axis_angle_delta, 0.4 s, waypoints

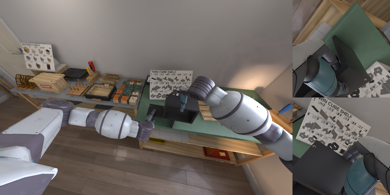R 605 -146 268, 2 -1 -100, 100 -6 2, 104, tips 21 -3 153, 29 121 155, 6 122 154. L 595 33 121, 97 -26 0, 0 0 100, 10, tips 20 -36 155, 30 -66 153, 6 -67 154. Base. Camera 128 14 755, 70 12 -71, 17 -99 0

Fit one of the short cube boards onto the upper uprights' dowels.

right position: 0.0 -0.1 -1.7; rotation: -0.30 -0.94 0.19 1.5; gripper: 8.9; thumb: 0.2 4.5 -0.2; index: -0.1 -2.8 0.2; middle: 0.0 -1.7 0.0
left position: 0.0 0.0 -0.1; rotation: 0.75 0.65 -0.11 0.2; gripper: 0.0; thumb: 0.1 -2.0 -0.5; index: -0.1 1.0 -0.4; middle: 0.0 0.4 -0.2
base: 0.0 0.0 0.0
